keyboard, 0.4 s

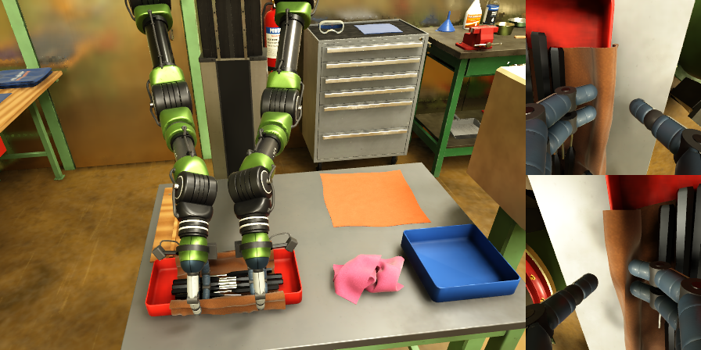R -161 663 545, 0 96 -27, -1 27 96, 30, tips 0 -24 145, 12 23 146, -12 23 146. L -33 661 555, 2 98 -21, 9 -21 -97, 31, tips 0 24 145, 12 -24 146, -12 -24 147. Base. Camera 1560, -2 54 84, 100 4 0

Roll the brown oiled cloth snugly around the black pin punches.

R> f5 L> f7
